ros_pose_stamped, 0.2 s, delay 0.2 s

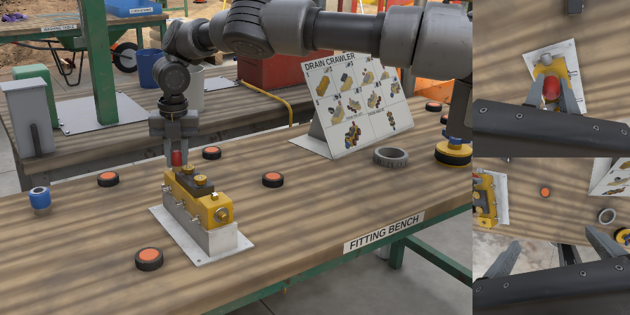R 506 51 1248, 0 0 -100, 0 -100 0, 110. L 679 315 950, 0 0 -100, -79 -61 0, 25. Base. Camera -64 1060 1448, 55 -72 -42, -80 -60 -1
right_pose: {position: {x: 0.5062, y: 0.0515, z: 1.2484}, orientation: {x: 1.000, y: 0.000, z: 0.000, w: 0.000}}
right_gripper: {position: 0.1100}
left_pose: {position: {x: 0.6787, y: 0.3145, z: 0.9503}, orientation: {x: -0.896, y: 0.443, z: 0.001, w: 0.000}}
left_gripper: {position: 0.0248}
base: {forward: 0.0000, left: 0.0000, turn_left: 0.000}

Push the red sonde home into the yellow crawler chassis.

right_pose: {position: {x: 0.5075, y: 0.0513, z: 1.2481}, orientation: {x: 1.000, y: 0.000, z: 0.000, w: 0.000}}
left_pose: {position: {x: 0.6810, y: 0.3152, z: 0.9510}, orientation: {x: -0.896, y: 0.445, z: 0.002, w: 0.000}}
left_gripper: {position: 0.0002}
base: {forward: 0.0002, left: 0.0000, turn_left: 0.000}
